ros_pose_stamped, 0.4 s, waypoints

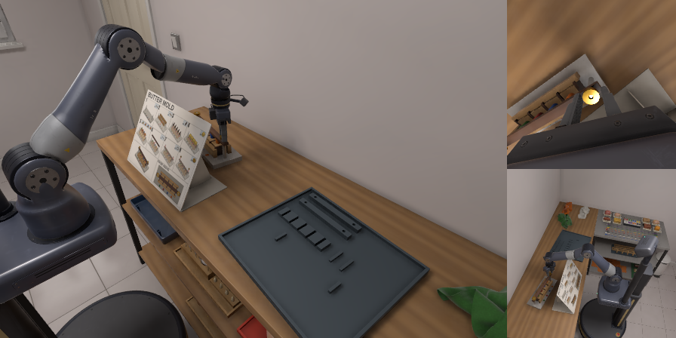R 642 33 122, 0 -1 -100, -46 -89 0, 37. Base. Camera 70 -781 649, 55 61 -57, 74 -67 0
pose: {position: {x: 0.6418, y: 0.0326, z: 0.1223}, orientation: {x: 0.972, y: -0.237, z: 0.000, w: 0.003}}
gripper: {position: 0.0371}
base: {forward: 0.0000, left: 0.0000, turn_left: 0.000}

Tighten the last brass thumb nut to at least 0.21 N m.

pose: {position: {x: 0.6419, y: 0.0329, z: 0.1227}, orientation: {x: 0.996, y: -0.086, z: 0.000, w: 0.001}}
